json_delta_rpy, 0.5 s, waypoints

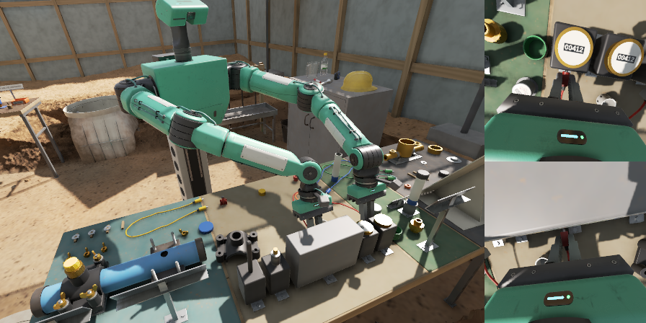R 800 36 58, 35 -9 -93, -26 -97 -1, 13. L 851 220 58, 26 -7 -96, -26 -97 0, 13. Base. Camera 1117 -417 642, -73 46 -51, 57 82 -6

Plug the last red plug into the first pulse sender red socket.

{"right": {"position": {"x": 5.4, "y": -1.1, "z": -0.1}, "rotation": {"roll": 0.0, "pitch": -0.2, "yaw": 0.1}, "grip": 0.00}, "left": {"position": {"x": 4.6, "y": -1.6, "z": -0.4}, "rotation": {"roll": 0.0, "pitch": -0.1, "yaw": 0.0}, "grip": 0.00}, "base": {"forward": 0.0, "left": -0.1, "turn_left": 0.0}}
